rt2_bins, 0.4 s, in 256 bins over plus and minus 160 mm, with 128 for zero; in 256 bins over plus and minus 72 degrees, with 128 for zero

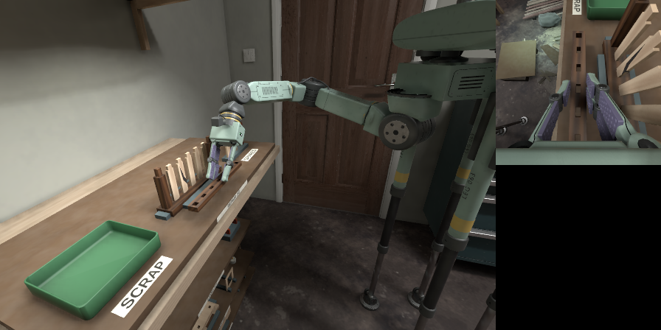R 779 85 77, 24 60 -77, 93 -38 0, 27. Camera 686 659 370, 2 -90 -43, -100 2 -7

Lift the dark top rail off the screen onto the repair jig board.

0 128 128 109 128 128 128 255
